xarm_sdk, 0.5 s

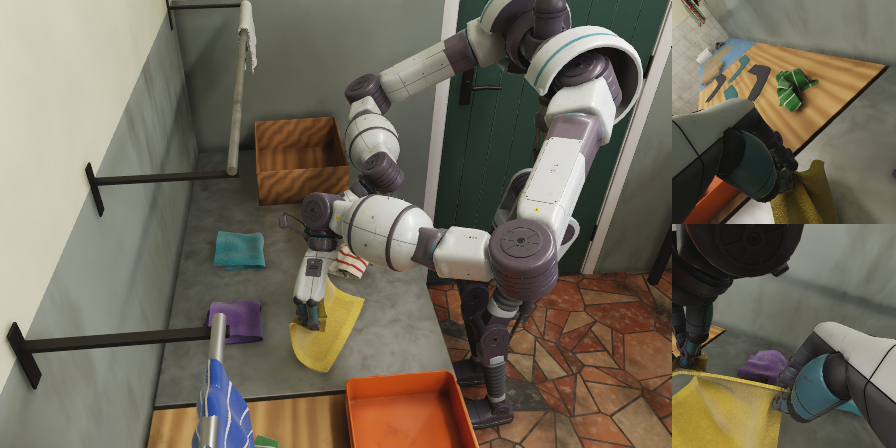R 602 223 973, 24 30 -92, 97 -4 24, 0, tips 23 47 154, 30 66 155, 6 60 154. L 642 419 939, -1 0 -100, -24 -97 0, 0, tips 21 -43 154, 34 -62 155, 6 -64 154. Base. Camera 666 1351 1913, -7 -79 -60, -100 10 -1
right.set_servo_cartesian([602.3, 222.6, 973.2, 165.5, -17.7, 91.9])
right.set_gripper_position(0)
right.move_thumb(23.2, 47.2, 153.7)
right.move_index(30.0, 65.8, 155.0)
right.move_middle(5.7, 60.2, 154.4)
left.set_servo_cartesian([642.0, 418.9, 939.4, 179.9, 0.6, -14.1])
left.set_gripper_position(0)
left.move_thumb(21.0, -43.5, 153.9)
left.move_index(33.5, -62.1, 154.9)
left.move_middle(6.1, -63.7, 154.0)
base.move(0.0, 0.0, 0.0)

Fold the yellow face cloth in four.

right.set_servo_cartesian([627.6, 212.7, 952.1, 165.4, -17.7, 91.9])
right.move_thumb(24.1, 71.1, 144.9)
right.move_index(29.0, 50.5, 148.7)
right.move_middle(6.5, 53.4, 150.7)
left.set_servo_cartesian([665.7, 411.2, 919.5, 180.2, 0.4, -14.1])
left.move_thumb(23.8, -71.3, 143.5)
left.move_index(28.9, -44.5, 147.2)
left.move_middle(6.6, -56.3, 150.1)
base.move(0.1, 0.0, 0.0)
